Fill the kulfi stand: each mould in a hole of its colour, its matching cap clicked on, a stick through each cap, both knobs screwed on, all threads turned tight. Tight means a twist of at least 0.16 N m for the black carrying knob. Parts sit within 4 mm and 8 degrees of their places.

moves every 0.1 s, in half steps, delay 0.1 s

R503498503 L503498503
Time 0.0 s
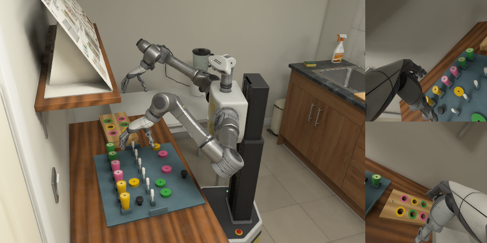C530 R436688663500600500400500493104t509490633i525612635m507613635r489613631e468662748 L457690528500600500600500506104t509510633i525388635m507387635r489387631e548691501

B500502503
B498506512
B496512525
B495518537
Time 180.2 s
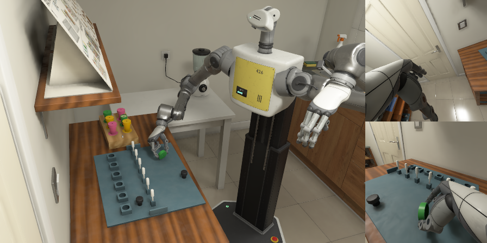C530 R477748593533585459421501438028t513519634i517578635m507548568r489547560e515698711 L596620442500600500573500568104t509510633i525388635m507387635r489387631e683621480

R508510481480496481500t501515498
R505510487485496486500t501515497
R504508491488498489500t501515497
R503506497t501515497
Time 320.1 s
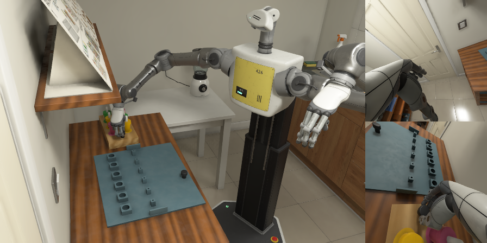C530 R419739633508597524473525407026t515529634i526571636m507571635r489545561e477657705 L596620442500600500573500568104t509510633i525388635m507387635r489387631e683621480

R501500504500590502500t501518495
R501500504500566502500t501518495
R503500503502538502500t501518495
R503500503502514500500t501518495
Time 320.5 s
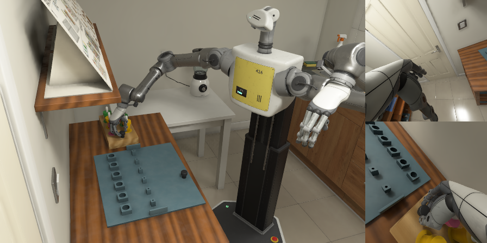C530 R418739633520597513421524443026t515529634i526571636m507571635r489547560e481661708 L596620442500600500573500568104t509510633i525388635m507387635r489387631e683621480

Rt501518495
R503500503502500500500t501518495
Rt501518495
Rt500518496
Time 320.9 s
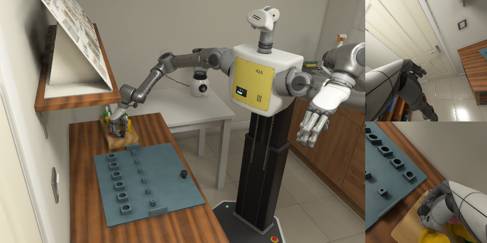C530 R419739633520597512418524449026t515529634i526571636m507571635r488547560e482662708 L596620442500600500573500568104t509510633i525388635m507387635r489387631e683621480

Rt500515496i499491497m500494498
Rt500506499i499496499m500497499
R503500503500498500500t500499500i500501500m500501500
R504500501500482500500
R504500501500460498500t500499500i500501500m500501500
R506500499500430498500m500501500
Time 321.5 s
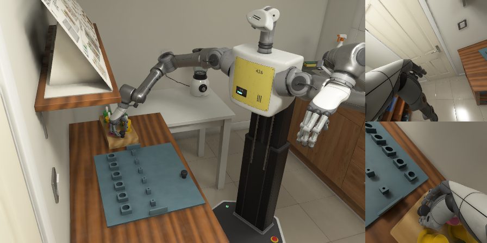C530 R419739633519597515423524441029t515527634i526573636m506573635r488547560e482661708 L596620442500600500573500568104t509510633i525388635m507387635r489387631e683621480

R506500499500406500500t500498500i500502500m500502500
R506498499500394500500t499496500i500503500m500504500
R506496499500390500500t500497500i499503500
R506494499500390500500
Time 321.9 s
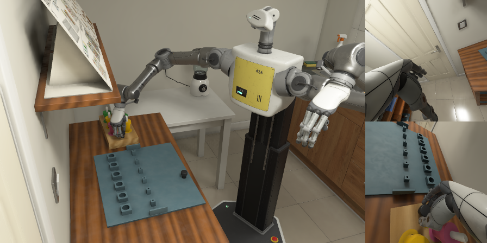C530 R419739633505597524479525406035t514525634i526576636m506577635r488547560e477655705 L596620442500600500573500568104t509510633i525388635m507387635r489387631e683621480

R506496501500390498500m500499500r500498505
R506496501500390498500i500500499r501497507
R506496501500388498500r501497507
R505496503500390498500r500499506
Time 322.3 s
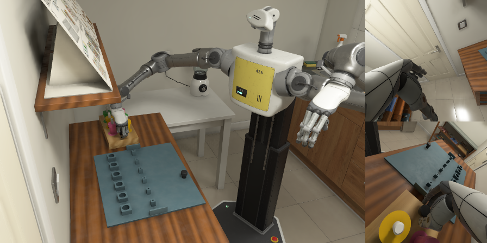C530 R419739633483597518563525427036t514524634i525577635m506576635r489544567e471658695 L595620442500600500573500568104t509510633i525388635m507387635r489387631e683621480

R505498505500390498500t500501500
R505498505502390498500i500499500r500500503
R503496505502392500500t500502500
R501496504502408500500t501505500i500496500m500496500
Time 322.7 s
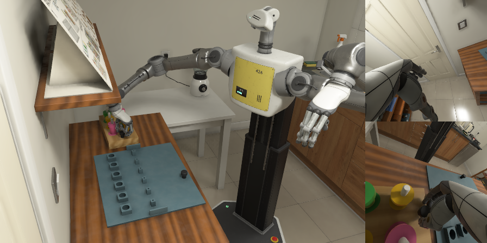C530 R420739633476597503596524486035t514525634i525577635m506576635r489544571e468660688 L596620442500600500573500568104t509510633i525388635m507387635r489387631e683621480

R501498504502432500500t501505500i500493500m500492500
R502498502502462500500t500501500i500496500m500495500
R502498500t500499500i500495500m501500500
R502498500502516500500t501507498i500499499m500498499
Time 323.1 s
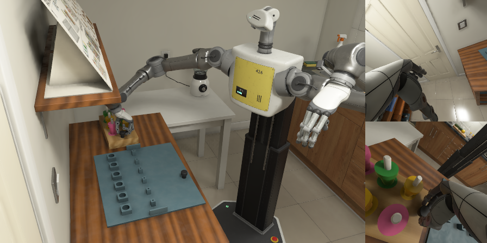C530 R420739633477597493593524527030t514526635i526572635m506572636r489544571e466660685 L596620442500600500573500568104t509510633i525388635m507387635r489387631e683621480

R500498498500540500500t501514497i499496499m500495498r500500497
R500498498500570500500t502516497i499495499m500493498
R500498498500594500500t501514497i499494499r500500497e508498518
R500498498500606500500t501515496i499493498m500492497r500500497
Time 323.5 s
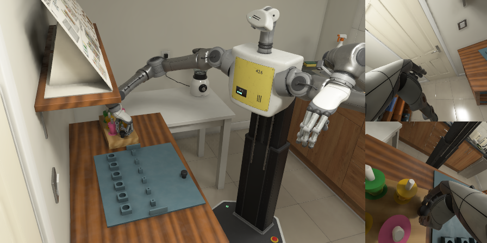C530 R419739633476597503597524490027t515528634i526572635m507572635r489544569e467660686 L596620442500600500573500568104t509510633i525388635m507387635r489387631e683621480

R500500498500610502500t501517495i499493498r500500497
R498500498500612502500t502518495i499493498m499492497r500500497
R498498500498610502500t502518495r500501497
R498498502498610502500t502518495r500501497e523480546
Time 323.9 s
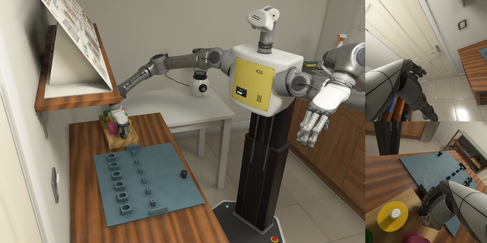C530 R419739633486597521558525423026t515528634i526571635m506571635r489544565e470659693 L596620442500600500573500568104t509510633i525388635m507387635r489387631e683621480

R498498502498610502500t502517495r500501497
R497498503500610502500t501517495i499492498
R499498504500610502500t501517496r500501498
R499500504500608502500t501516496
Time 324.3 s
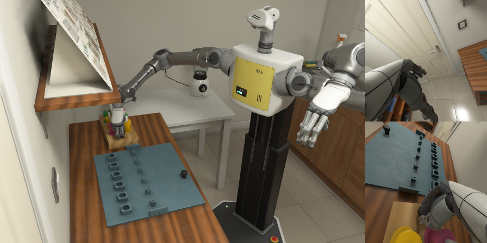C530 R419739633508597524472525407026t515529634i526572635m506572635r489545561e476654704 L596620442500600500573500568104t509510633i525388635m507387635r489387631e683621480

R499500504500606502500t501516496r500501499
R501498504500590502500t501516496r500501499
R501498504500568502500t501514496i499493498
R502500502502538502500t500506499i499497499m500497499
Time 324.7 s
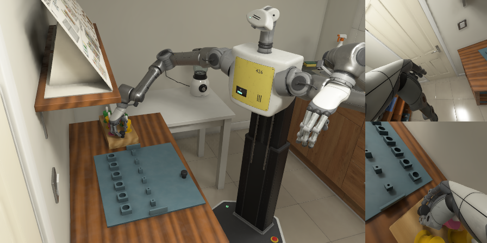C530 R419739633520597514424525440026t515529634i526572635m506572635r489546560e480657708 L596620442500600500573500568104t509510633i525388635m507387635r489387631e683621480

Rt500499500i499500500m500501500r500499501
R504498501502484500500i500501500
R504498501500460500500t500499500i500501500m500501500
R506500499500430500500i500501500m500501500
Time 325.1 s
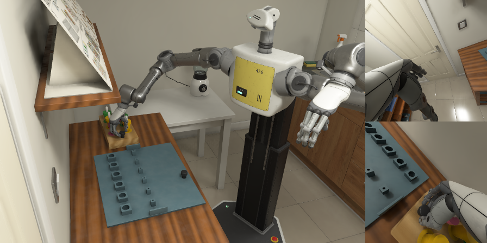C530 R419739633520597515423525442030t515528634i526574635m506573635r489545561e480659708 L596620442500600500573500568104t509510633i525388635m507387635r489387631e683621480

R506500499500406500500t500498500i500502500m500502500
R506496499500394500500t500497500i500502500m500503500
R506496499500390500500i500502500e476502468
R506496499500390500500i500501500
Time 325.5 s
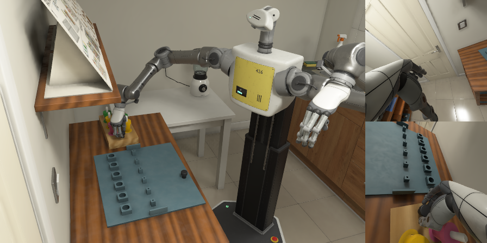C530 R419739633505597525479525406034t514525634i526576635m506576635r489545561e476653705 L596620442500600500573500568104t509510633i525388635m507387635r489387631e683621480

R506496501498390498500m500499500r500499502
R506496501500390498500m501499500r500499506
R508498502500390498500m501500500r500499506
R505498503502390498500r500499506
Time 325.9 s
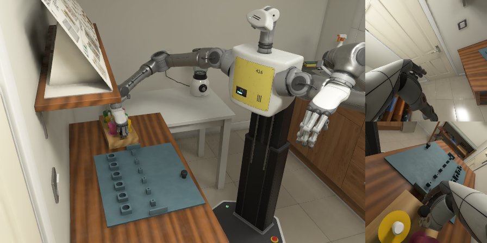C530 R419739633485597520555525420036t514525634i526577635m506576635r489544565e472656697 L596620442500600500573500568104t509510633i525388635m507387635r489387631e683621480

R505498505502388498500r500499505
R503496505502390498500
R503496507502392500500t500501500i500499500m500499500r500500502
R503498507502408500500t501505500i500495500m500495500
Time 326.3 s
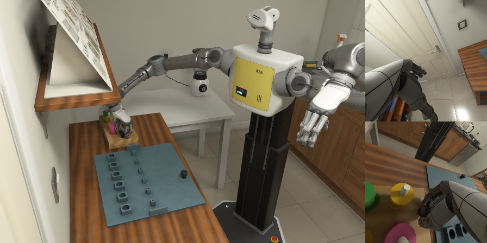C530 R419739633476597502596524486036t514525634i526577635m507577635r489543571e468659688 L596620442500600500573500568104t509510633i525388635m507387635r489387631e683621480

R501498504502434500500
R502498502502462500500t500501500i500495500m500495500
R502498502t500499500i500494500m500498500
R502498500502516500500t501506498i499498499m500498499
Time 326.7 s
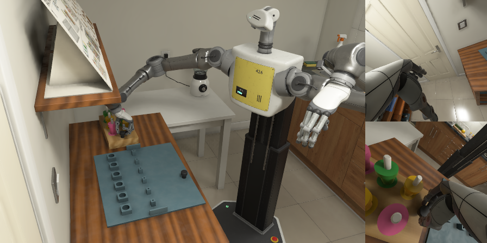C530 R420739633477597492593524527030t515526635i526572636m507572636r489543571e466659685 L596620442500600500573500568104t509510633i525388635m507387635r489387631e683621480

R500498500502542500500t501514497i499496498m500496498r500500497e498498498
R500498498500570500500t502518496i499495498m500494498
R500498498500594500500t501514497m500495498r500500497
R500498498500606500500t501514497i499493499m500494498r500500497
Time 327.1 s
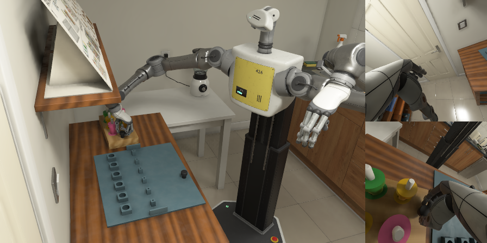C530 R419739633476597505595524481027t515529634i526572635m507572635r489543568e467659687 L595620442500600500573500568104t509510633i525388635m507387635r489387631e683621480

R500498498500610500500t501516496i498492498m499493497r500500497
R500498498498612502500t501517496r500500497
R500498500498612502500t501517496r500501497e522484548
R498498502498610502500t501517496i499492498m500493498r500501497
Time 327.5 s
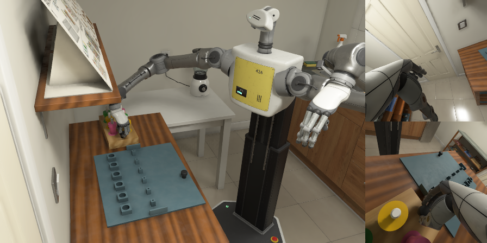C530 R419739633485597520558525423026t515529634i525572635m506572635r489544565e470658693 L596620442500600500573500568104t509510633i525388635m507387635r489387631e683621480

R498500502500610502500t501517496r500501497
R498500502500610502500t501516496
R499500504498610502500t501516496r500501498
R499500504498610502500t501516496
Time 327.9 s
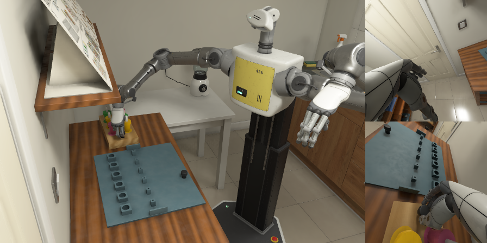C530 R419739633507597524473525407026t515529634i526572635m506572635r489545561e476654704 L596620442500600500573500568104t509510633i525388635m507387635r489387631e683621480

R499500504500608502500t500516495r500502499
R501500504500590502500t500516495
R501500504500568502500t500516495
R502498502500540502500t500516496
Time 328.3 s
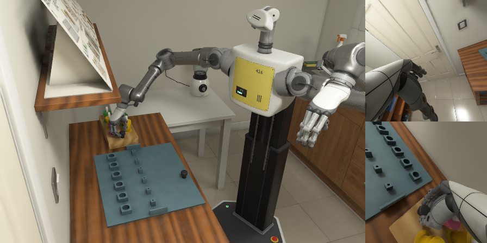C530 R419739633520597515424525440026t515530634i526572635m506572635r489547560e479656708 L596620442500600500573500568104t509510633i525388635m507387635r489387631e683621480

Rt500516496
Rt500516496
Rt500516496
Rt500513496i499492498m500494498
Rt500506499i500497499m500497499
R504498501500498500500t500499500i500501500m500501500
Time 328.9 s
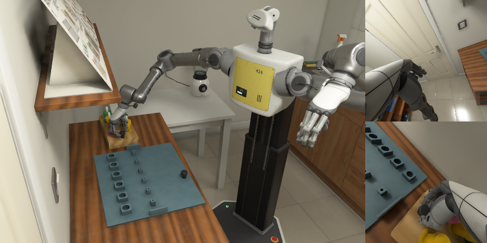C530 R419739633520597513418524449027t515529634i526572635m506572635r489547560e480659708 L596620442500600500573500568104t509510633i525388635m507387635r489387631e683621480

R504498501500486500500
R504500501500468498500i500501500m500501500
R504500499500440498500t500499500i500501500m500501500
R506498499500416500500t500498500i500502500m500502500
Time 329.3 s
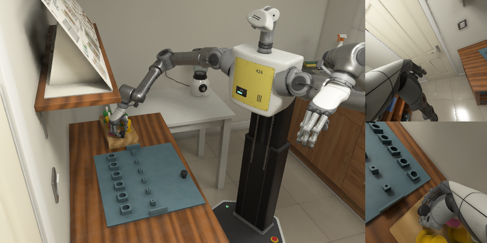C530 R419739633518597516428525435030t515528634i526574636m506574635r489547560e480657708 L596620442500600500573500568104t509510633i525388635m507387635r489387631e683621480

R506496499500406500500t499496500i500503500m500503500
R506496499500402500500t500497500
R504496499500400500500t500499500i500501500
R506498501500400500500r500498504
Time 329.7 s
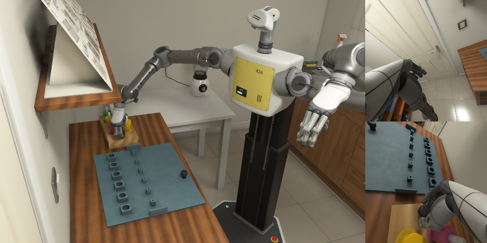C530 R419739633503597525488525404036t514524634i526577636m506577635r489547560e475652704 L596620442500600500573500568104t509510633i525388635m507387635r489387631e683621480

R506498501500400498500r500497507
R506498501500400498500r500497507
R505496503500400498500r500499506
R505498505502404498500t500501500i499498500m501499500r500500505
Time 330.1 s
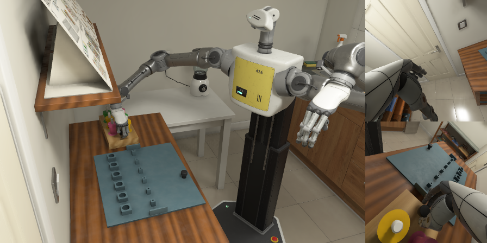C530 R419739633485597519557524421036t514525634i526577636m506577635r489544567e471655697 L595620442500600500573500568104t509510633i525388635m507387635r489387631e683621480

R505498505502420498500t501504500i499495500m501496500
R503496503502444498500t501505500i500494500m500492500
R503498503502468498500i500494500m500495500
R502498502502490500500t500499500i500494500m500495500
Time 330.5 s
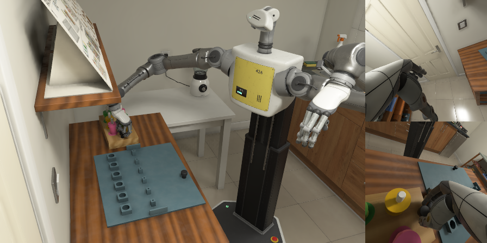C530 R420739633478597509589524462029t515527635i526572636m507572636r489544571e468658689 L596620442500600500573500568104t509510633i525388635m507387635r489387631e683621480

R500498502502514500500t500505499i500498499m500498499
R500498500502534500500t501515497i499494498m500494498r500500498
R498500500500560500500t503525493i498490497m499490496r500500497
R498500500500584500500t502522494i498491497r500500497
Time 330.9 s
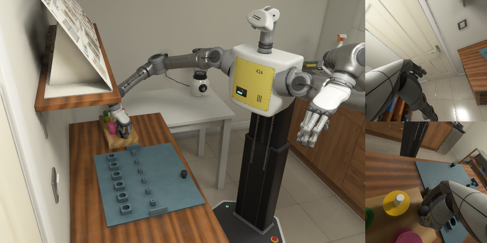C530 R419739633480597514582524448027t515528634i526571635m507572636r489544570e468658690 L596620442500600500573500568104t509510633i525388635m507387635r489387631e683621480

R498498500500596502500t502521494i498490497r500500497
R498500500500600502500t502523493i498488496m500489495r500500497e520480541
R498498502500600502500t502525492i498487496m500488495r500500497
R497498503500600502500t502525491r500500497
